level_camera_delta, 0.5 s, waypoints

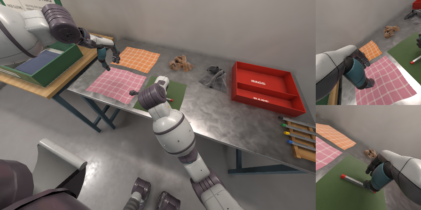R 23 517 424, 10 96 27, 36 -29 89, 26, tips 22 34 153, 30 80 154, 6 80 154. L -248 392 517, 0 100 -1, -41 -1 -91, 50, tips 21 -23 153, 30 -93 155, 6 -93 154. Base. Head 24 57. Camera 585, 0 84 54, 100 0 0

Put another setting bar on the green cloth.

R664471421500500500499t500501500i500501500m500501500 L500500500500500500499t500500500i500500500m500500500 B500500500 E500500
